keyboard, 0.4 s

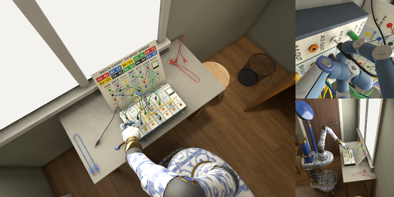R -85 912 224, -15 68 71, -15 -73 67, 16, tips 0 28 102, 10 -1 142, -10 0 143. Base. Camera 995, 1 93 37, 100 -1 0

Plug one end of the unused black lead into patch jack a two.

> a1 f6 x2
